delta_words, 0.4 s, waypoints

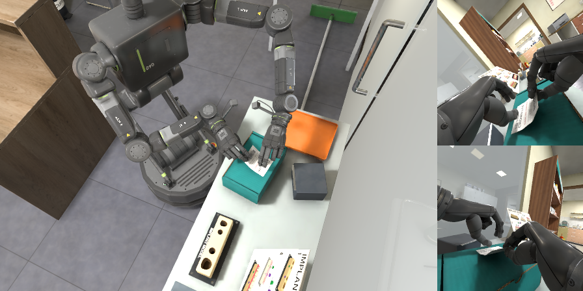R 50 1024 551, 64 58 -50, -1 -65 -76, 0, tips 14 43 124, 24 52 126, 6 54 125, -10 41 61, -21 40 55. L 109 1014 523, -20 81 -55, 28 59 76, 22, tips 15 -28 124, 24 -65 125, 7 -65 125, -10 -41 66, -22 -40 59. Base. Camera 1135, -5 86 51, 100 5 0

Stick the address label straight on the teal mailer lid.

R right 1 near 1 tipaway 0t500502500i500499500m500499500r500500500l500500500 L left 2 down 22 near 3 tipaway 0 close 1t500500500i500500500m500500500r500500500l500500500 B500500500
